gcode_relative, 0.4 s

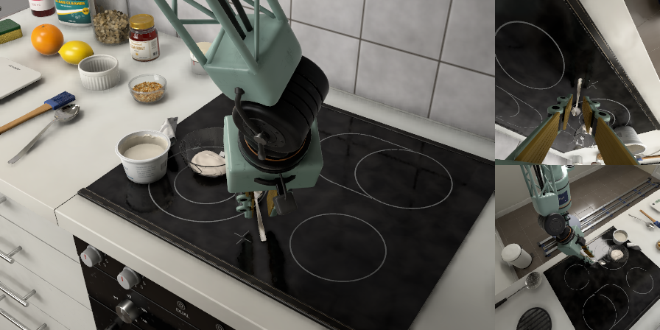R 825 -209 955, 37 33 -87, -66 75 0, 26. Camera 201 -635 1606, 65 47 -60, 58 -81 -1

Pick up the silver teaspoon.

G91 G1 X-1.3 Y0.2 Z-21.0 A0.2 B0.0 C0.8 S25.7
